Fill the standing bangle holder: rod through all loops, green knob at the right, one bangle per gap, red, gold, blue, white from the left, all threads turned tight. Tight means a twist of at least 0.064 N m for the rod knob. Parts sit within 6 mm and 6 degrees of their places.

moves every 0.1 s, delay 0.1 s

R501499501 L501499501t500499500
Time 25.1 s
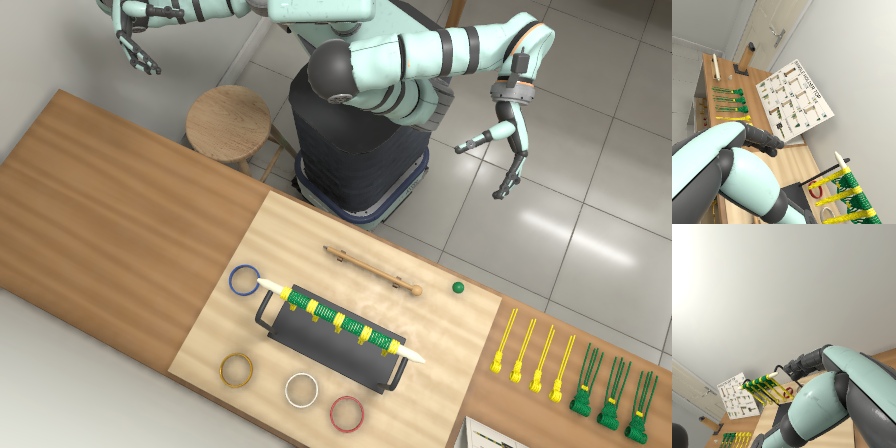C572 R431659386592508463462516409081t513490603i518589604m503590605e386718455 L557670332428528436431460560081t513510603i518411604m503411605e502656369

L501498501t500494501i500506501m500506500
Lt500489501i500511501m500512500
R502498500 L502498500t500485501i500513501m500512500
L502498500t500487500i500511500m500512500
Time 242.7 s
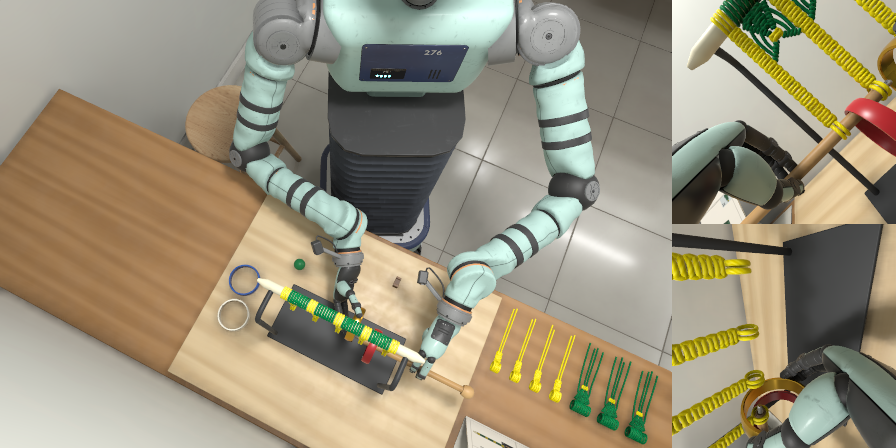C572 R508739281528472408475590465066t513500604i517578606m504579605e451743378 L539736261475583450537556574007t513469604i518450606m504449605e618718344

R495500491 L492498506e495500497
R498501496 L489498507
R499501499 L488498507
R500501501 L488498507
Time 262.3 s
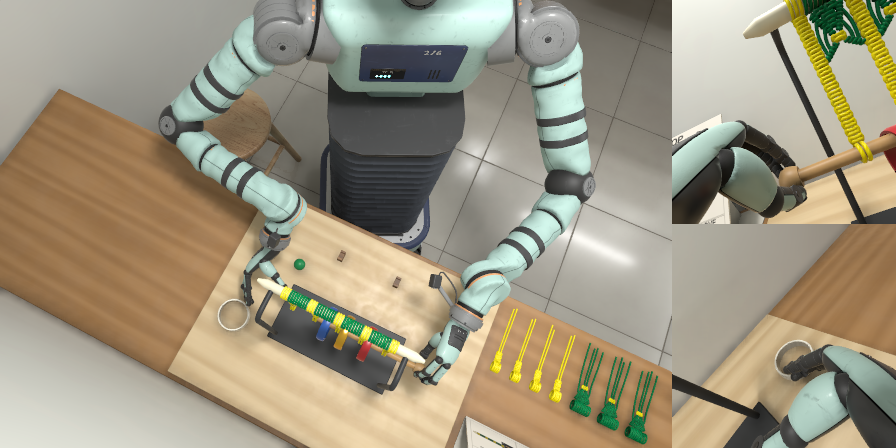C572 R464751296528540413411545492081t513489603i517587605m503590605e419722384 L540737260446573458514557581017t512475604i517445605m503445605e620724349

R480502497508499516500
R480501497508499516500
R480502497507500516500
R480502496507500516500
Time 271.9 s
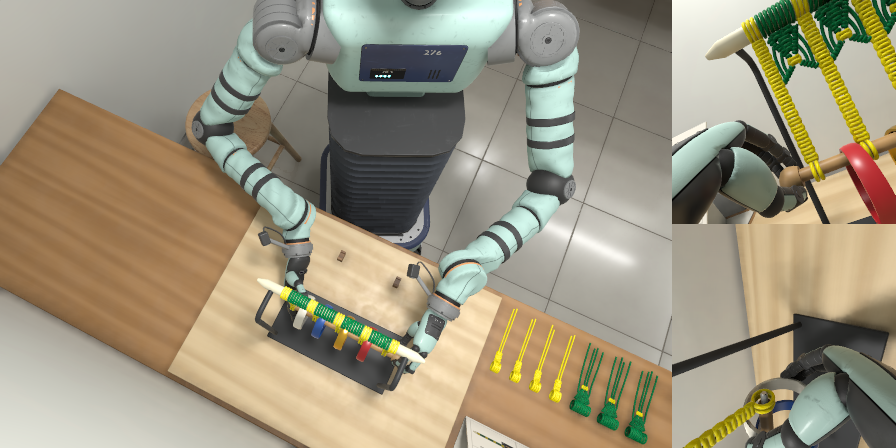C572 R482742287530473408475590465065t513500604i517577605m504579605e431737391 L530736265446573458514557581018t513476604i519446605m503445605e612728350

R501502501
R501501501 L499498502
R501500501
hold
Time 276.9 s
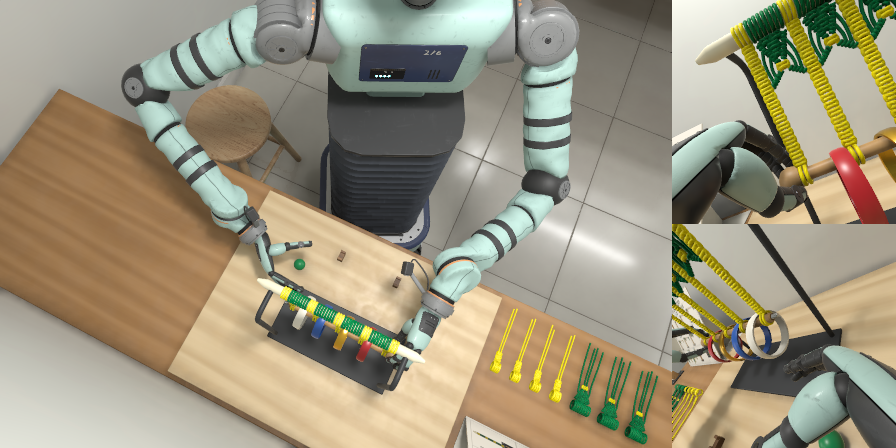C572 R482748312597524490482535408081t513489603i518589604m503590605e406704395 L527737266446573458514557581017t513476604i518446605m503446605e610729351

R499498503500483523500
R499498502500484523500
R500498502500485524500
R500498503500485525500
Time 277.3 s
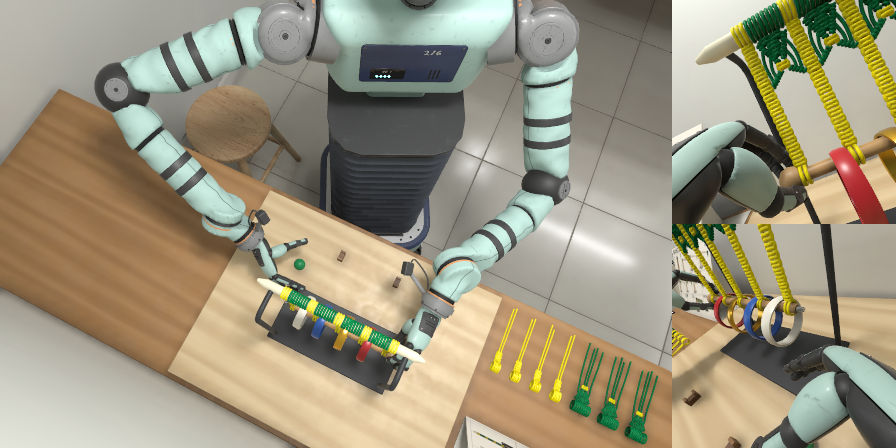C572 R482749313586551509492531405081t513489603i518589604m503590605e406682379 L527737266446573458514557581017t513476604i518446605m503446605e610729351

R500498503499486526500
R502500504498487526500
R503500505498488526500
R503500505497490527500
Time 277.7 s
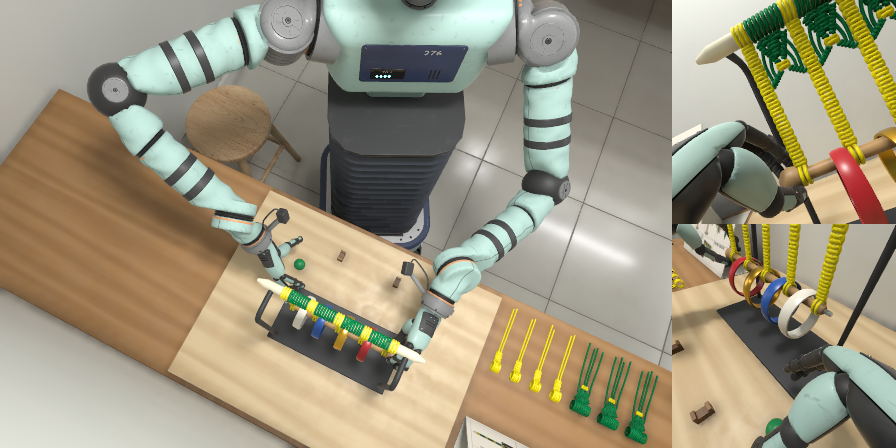C572 R480750314553582524502527404081t513489603i518589604m503590605e410669370 L527737266446573458514557581017t513476604i518446605m503446605e610729351

R502501505495491527500
R502501505495492525500
R503501505495493522500
R503500505496495517500
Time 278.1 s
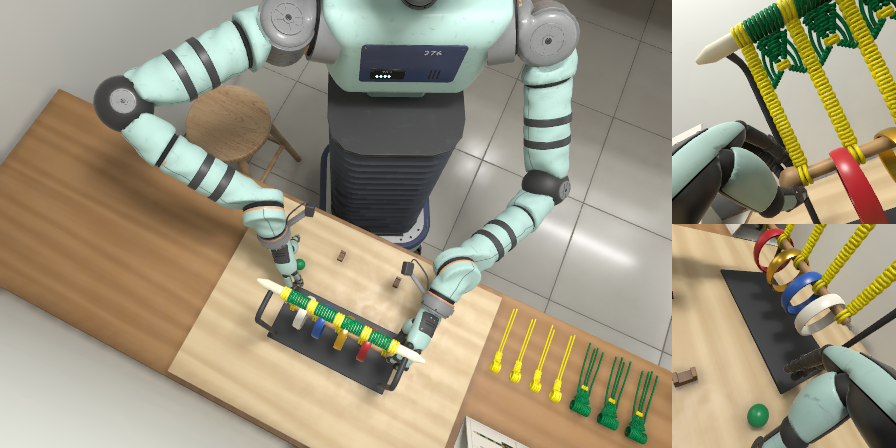C572 R479752316515596522504521402081t513489603i518589604m503590605e414668363 L527737266446573458514557581017t513476604i518446605m503446605e610729351

R502500504497497512500
R501500503498498507500
hold
hold
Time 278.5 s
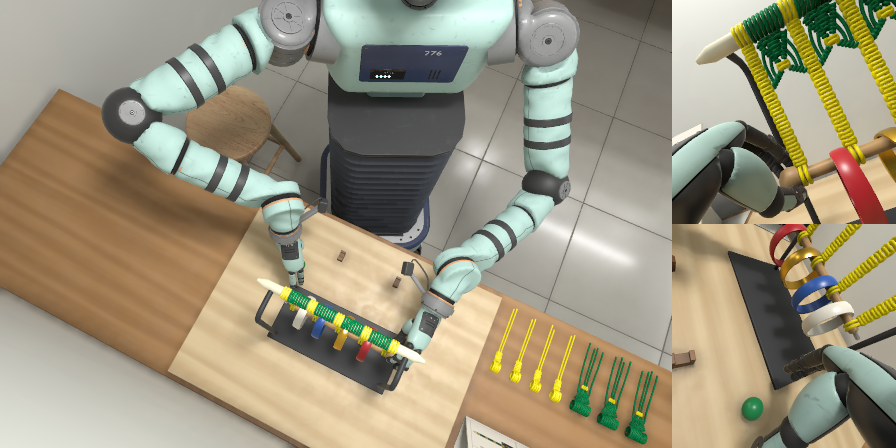C572 R479752317499598518506518402081t513489603i518589604m503590605e418669358 L527737266446573458514557581017t513476604i518446605m503446605e610729351

hold
Rt500510501i500495501m500495500
Rt500516501i500489501m500489500
Rt500515501i500488501m500489500
R500498501t499513500i500492499m500489500
Rt499507500i500492499m500488500
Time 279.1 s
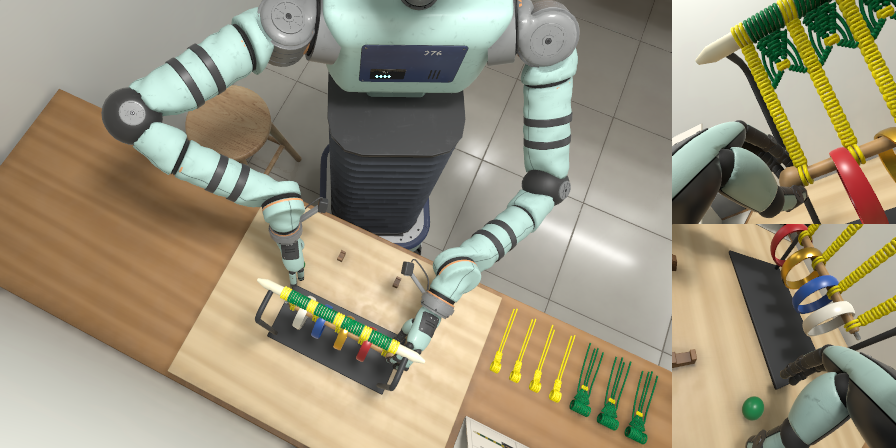C572 R479752317499598518506518402064t513503604i517578606m503580605e418669358 L527737266446573458514557581017t513476604i518446605m503446605e610729351

Rt500506500i500490500m500488500
Rt500503500i501500500m500500499
Rt501509500i500498500m500501500
Rt500501500i500498500m500497500
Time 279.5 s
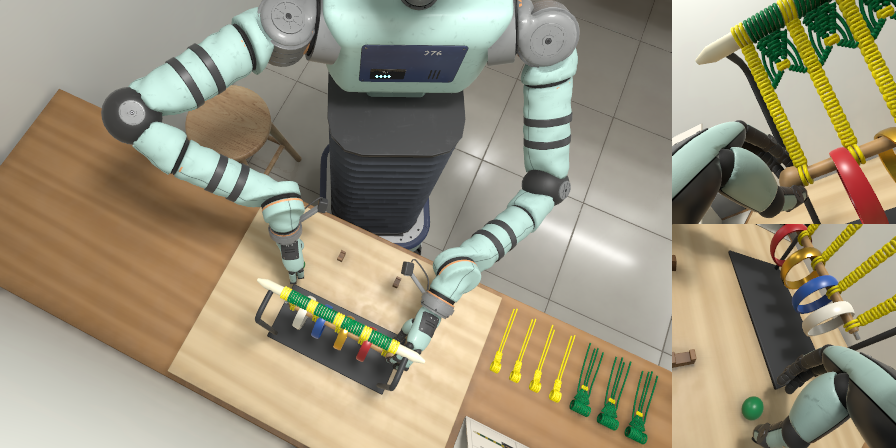C572 R479752317499598518506518402045t513511604i518569606m503569605e418669358 L527737266446573458514557581017t513476604i518446605m503446605e610729351

Rt500501500i500495500m500495500
Ri500495500m500495500
Rt500507499m500499499
R501499501t500501500m500498500
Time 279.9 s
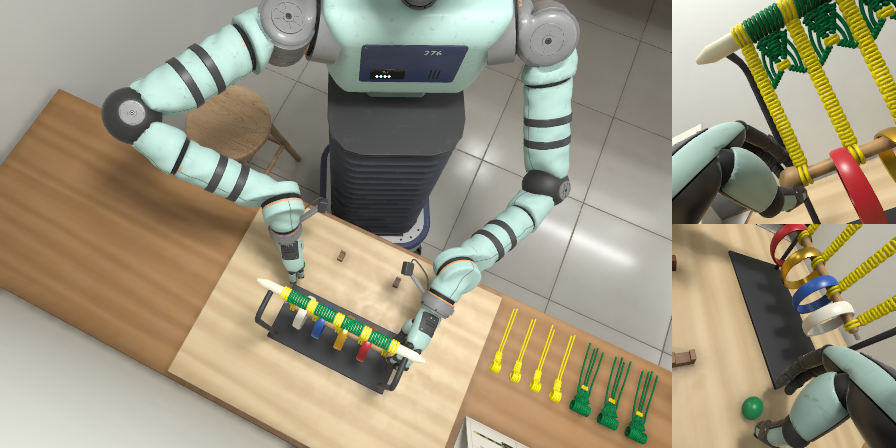C572 R479752317499598518506518402041t513514604i518567606m503567605e418669358 L527737266446573458514557581017t513476604i518446605m503446605e610729351

R501500501t500499500m500499500
R501502501
R500504501
R500505501
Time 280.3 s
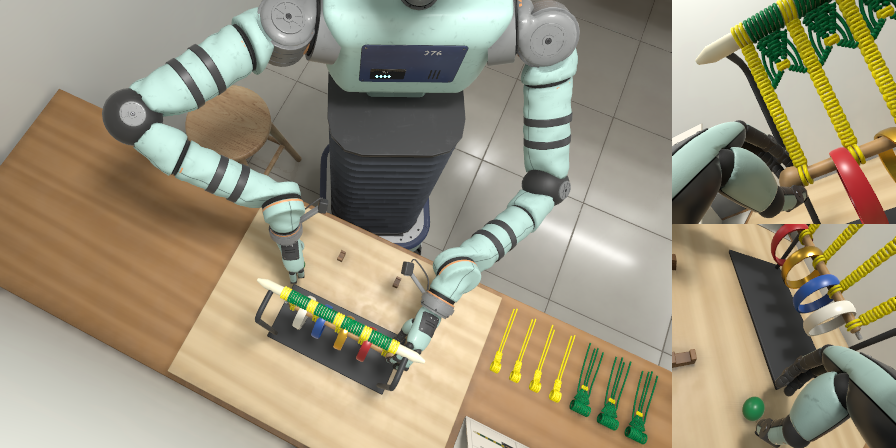C572 R479753316499598518506518402037t513515604i518564606m503565605e418669358 L527737266446573458514557581017t513476604i518446605m503446605e610729351

R501506501
R501507501
R500508501499499500500
R500508502
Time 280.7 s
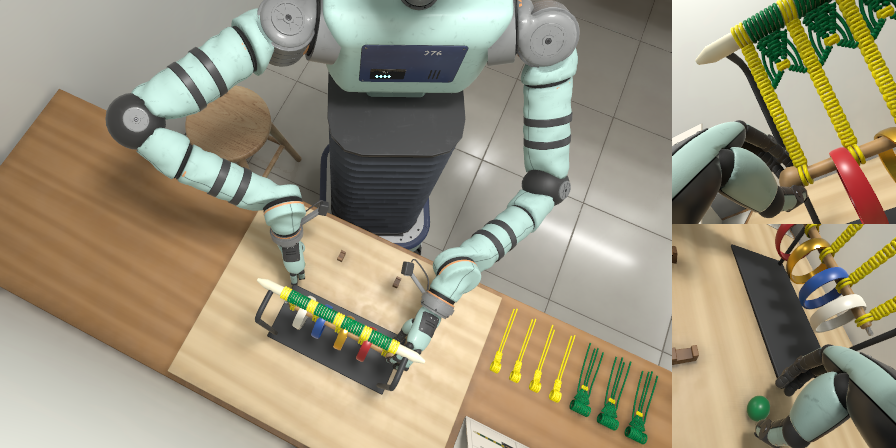C572 R479756316499598518506518402038t513514604i518564606m503565605e418672357 L527737266446573458514557581017t513476604i518446605m503446605e610729351

R501508502
R501507501
R500507501
R500507501
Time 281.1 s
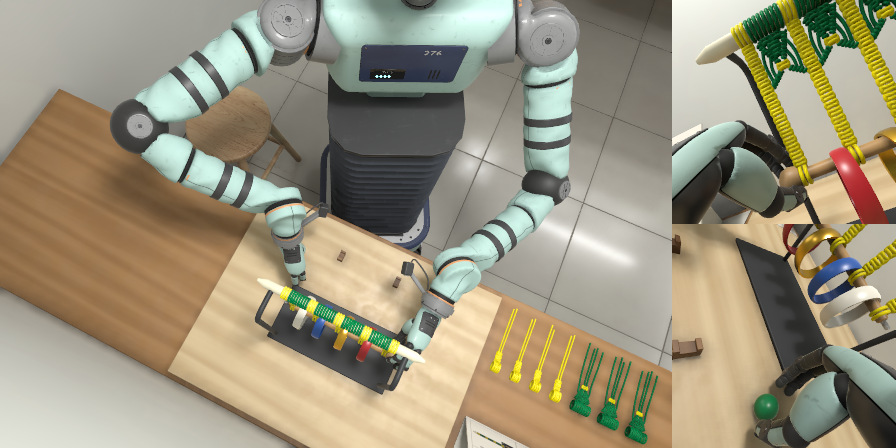C572 R479761316499598517507517402038t513514604i518564606m503565605e419675356 L527737266446573458514557581017t513476604i518446605m503446605e610729351

R501506501
R501504501
R500502501
hold
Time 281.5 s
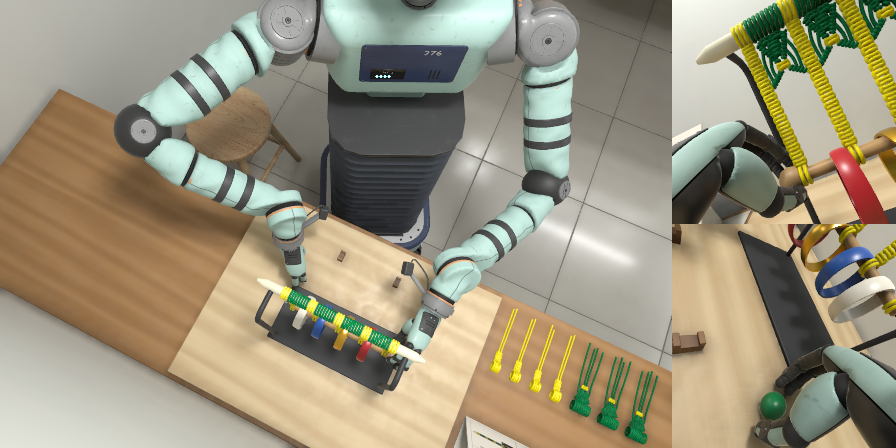C572 R479764316499598517507517402038t513514604i518564606m503565605e419677356 L527737266446573458514557581017t513476604i518446605m503446605e610729351

hold
Rt500502500i500497500m500498500
Rt500508500i500491500m500492500
Rt500512500i500488500m500488500
Ri500494500m500490500
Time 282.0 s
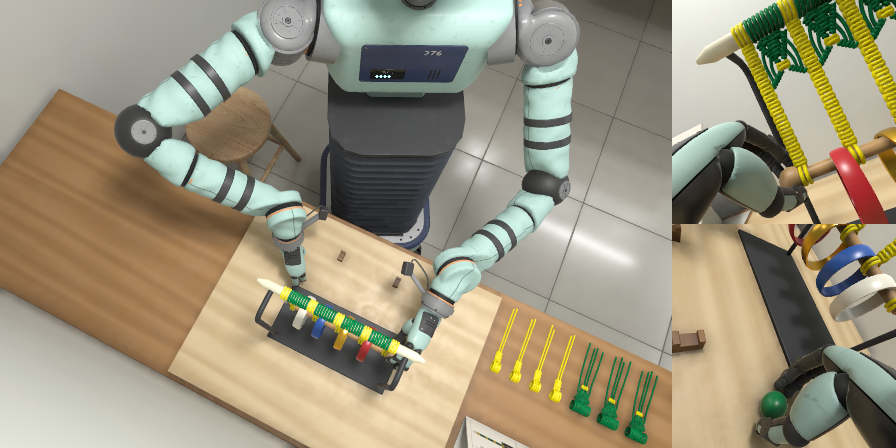C572 R479764316499598517507517402028t513518604i518559606m503560605e419677356 L527737266446573458514557581017t513476604i518446605m503446605e610729351

Rt500501500i500497500m500495500
Rt500501499i500497499m500500499
Rt500506498i500494498m500499499
Rt501511497i500492498m500498499
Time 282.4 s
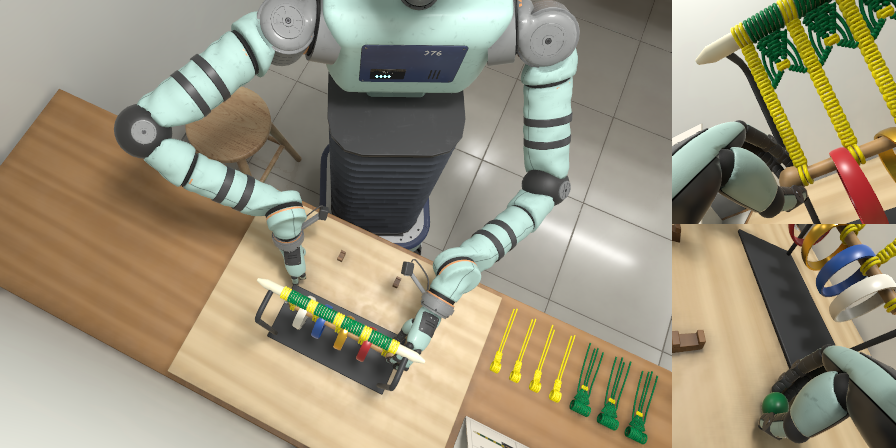C572 R479764316499598517507517402021t513521604i518554606m503555605e419677356 L527737266446573458514557581017t513476604i518446605m503446605e610729351

Rt501511497m500497499
R501496501t501509498i499494499
R501491501t501507499i499496499
R500483501500500499500
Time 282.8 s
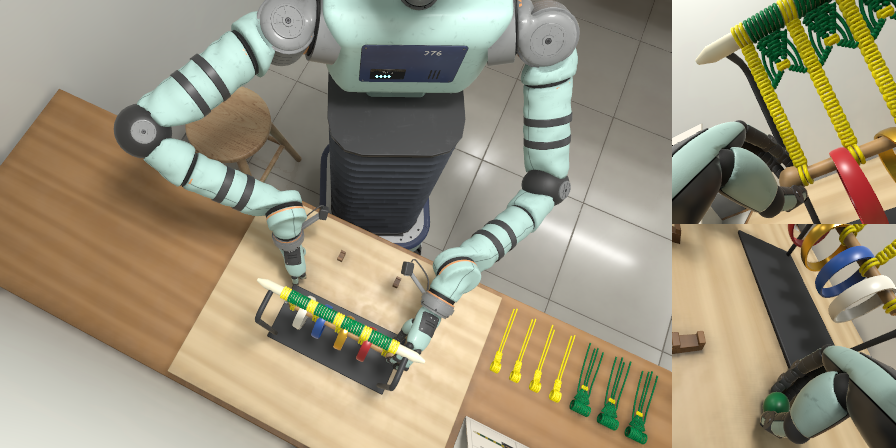C572 R479763316499598517507517402019t513523604i518553606m503555605e419677356 L527737266446573458514557581017t513476604i518446605m503446605e610729351

R499477501500501498500i500495498
R498474499500502495500
R496474498500504491500
R492478495499507485500
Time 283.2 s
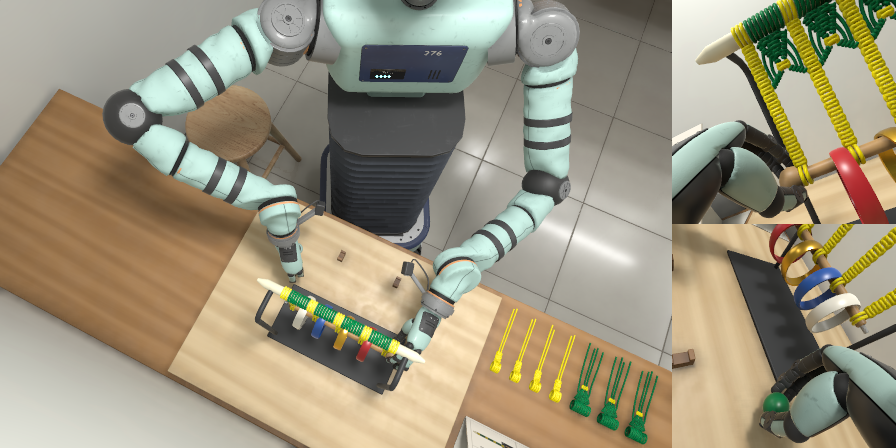C572 R479754316505598517505517402019t513522604i518553605m503555605e417672359 L527737266446573458514557581017t513476604i518446605m503446605e610729351

R489483493499508479500
R488487491498508476500t501508498
R487490491496509474500t501510498i499494499
R486492491495508473500t501511497i499494498m501497499
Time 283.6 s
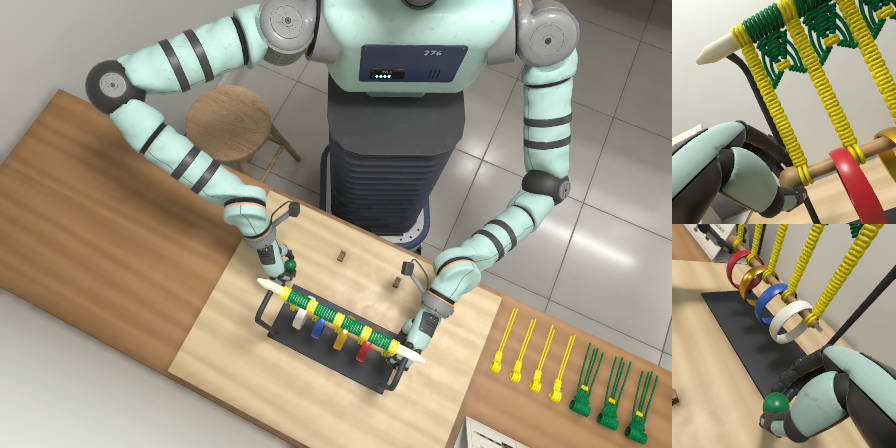C572 R476748312533593514499515401019t513522604i518553605m503555605e410668370 L527737266446573458514557581017t513476604i518446605m503446605e610729351

R486493490493507473500
R487492490492507473500t501510497
R488493491491506474500i500493498
R488493491489505474500
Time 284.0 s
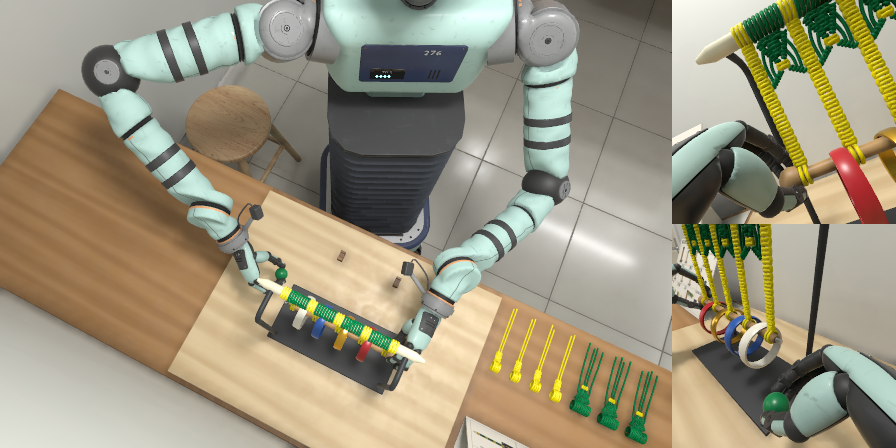C572 R470743306572570498492506401018t513523604i518553605m504555605e406671380 L527737266446573458514557581017t513476604i518446605m503446605e610729351

R488494491488505474500
R488494491488506474500
R489495491487506475500
R491496492484505479500
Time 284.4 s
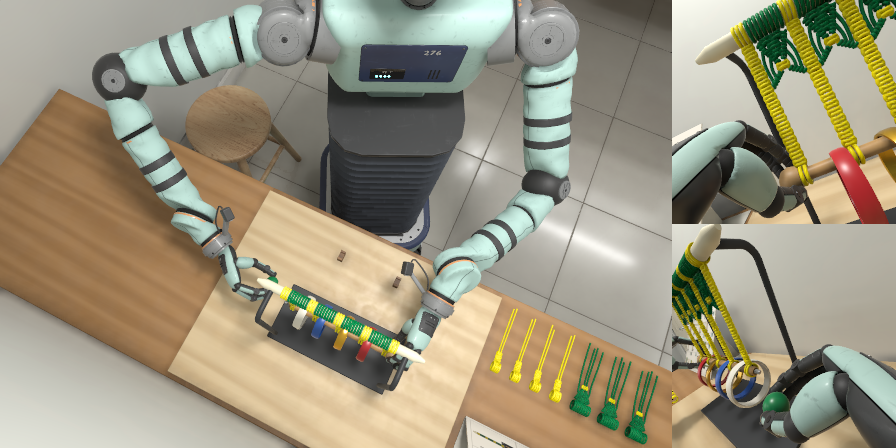C572 R465740301592536483484494401018t513523604i518553605m504555605e404682384 L527737266446573458514557581017t513476604i518446605m503446605e610729351

R494496493480504484500
R496496495473502492500
R498498497466501502500 Lt504482495
R501499500459500512500
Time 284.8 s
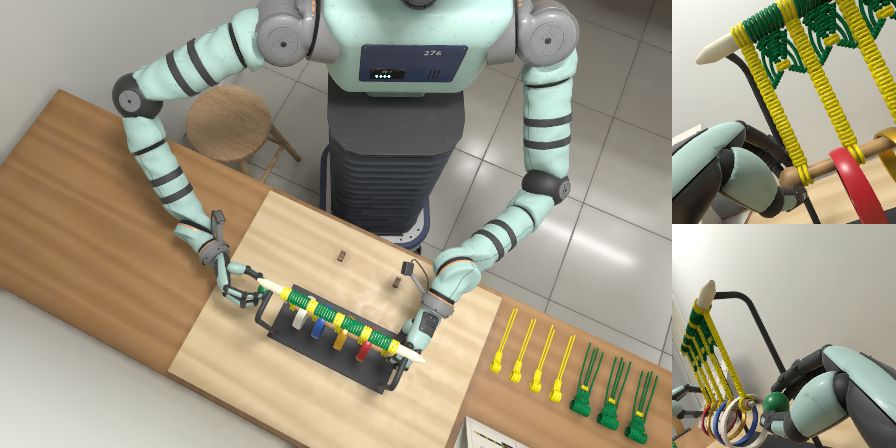C572 R462737298595511472478463410018t513523604i518553605m504555605e406696384 L527737266446573458514557581017t513476604i518446605m503446605e610729351

R503499501454500519500
R504499502452500522500
R504499502451500524500
R504499502451500524500
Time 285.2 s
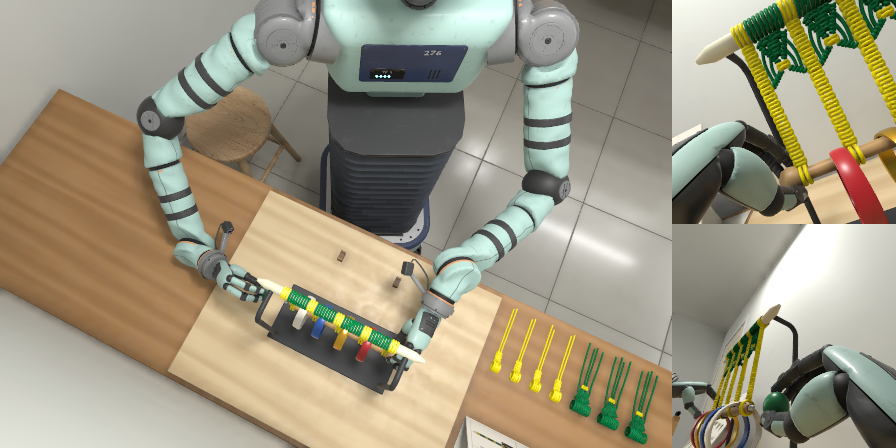C572 R462738297591516463498410457018t513523604i518553605m504555605e412710381 L527737266446573458514557581017t513476605i518446605m503446605e610729351

R504499501451500524500
R504499501451500524500
R503500501452499525500
R503499501452499525500
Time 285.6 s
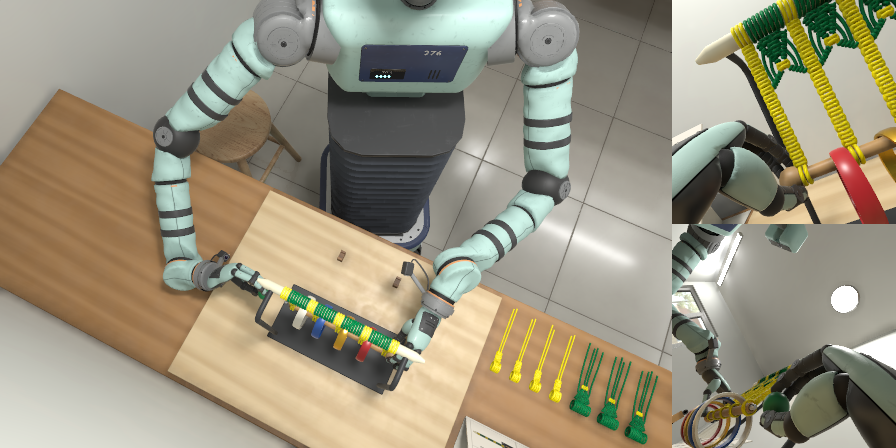C572 R463738297585515449533410528018t513523604i518553605m504555605e419716374 L527737266446573458514557581017t513476605i518446605m503446605e610729351

R503499501451500525500
R503499501451500525500
R502499500451500525500
R502499500451500525500e489484503
